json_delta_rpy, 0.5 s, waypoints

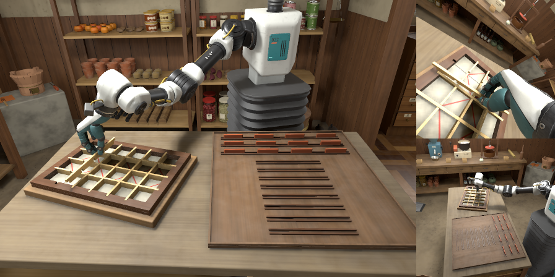R 429 -703 74, 7 7 -100, -40 -91 -9, 1, tips 15 39 124, 21 54 124, 5 54 123, -9 38 59, -21 38 55. Base. Camera 1218 -495 531, -86 15 -50, 18 98 -3

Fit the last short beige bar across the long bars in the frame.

{"arm": {"position": {"x": -0.1, "y": -0.2, "z": 0.2}, "rotation": {"roll": 0.1, "pitch": -0.1, "yaw": 0.0}, "grip": 0.00, "thumb": {"thumb_x": 1.0, "thumb_y": 21.3, "thumb_z": -8.8}, "index": {"index_x": -0.8, "index_y": -8.9, "index_z": -3.5}, "middle": {"middle_x": -0.8, "middle_y": -8.2, "middle_z": -4.2}, "ring": {"ring_x": -0.1, "ring_y": 0.0, "ring_z": 0.1}, "little": {"little_x": 0.6, "little_y": 0.4, "little_z": 0.2}}, "base": {"forward": -7.2, "left": -19.7, "turn_left": -1.9}}
